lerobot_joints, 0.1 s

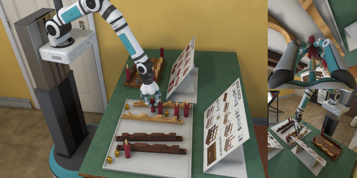R joints 6 53 95 5 25 -20, 649 -50 89, 14 2 -99, 98 17 14, 21, tips 0 -18 146, 18 -6 146, 11 16 146, -11 15 146, -17 -6 146. Torso joints 862. Base. Camera 1048 -1117 1043, -35 72 -60, 92 38 -7
{"j1.pos": 5.9, "j2.pos": 53.1, "j3.pos": 94.6, "j4.pos": 5.1, "j5.pos": 24.6, "j6.pos": -20.3, "grip.pos": 13, "thumb_x.pos": 0.0, "thumb_y.pos": -18.0, "thumb_z.pos": 145.7, "index_x.pos": 17.7, "index_y.pos": -5.6, "index_z.pos": 145.9, "middle_x.pos": 11.2, "middle_y.pos": 15.5, "middle_z.pos": 145.7, "ring_x.pos": -11.1, "ring_y.pos": 15.3, "ring_z.pos": 146.1, "little_x.pos": -17.3, "little_y.pos": -5.5, "little_z.pos": 146.2, "t1.pos": 862.4, "forward.pos": 0.0, "left.pos": 0.0, "turn_left.pos": 0.0}

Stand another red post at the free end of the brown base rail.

{"j1.pos": 5.2, "j2.pos": 47.4, "j3.pos": 97.5, "j4.pos": 4.4, "j5.pos": 27.4, "j6.pos": -18.9, "grip.pos": 4, "thumb_x.pos": 0.0, "thumb_y.pos": 6.0, "thumb_z.pos": 129.6, "index_x.pos": -15.4, "index_y.pos": 5.4, "index_z.pos": 119.9, "middle_x.pos": -9.8, "middle_y.pos": -13.5, "middle_z.pos": 119.7, "ring_x.pos": 9.9, "ring_y.pos": -13.7, "ring_z.pos": 119.1, "little_x.pos": 16.7, "little_y.pos": 5.5, "little_z.pos": 119.2, "t1.pos": 862.4, "forward.pos": 0.0, "left.pos": 0.0, "turn_left.pos": 0.0}
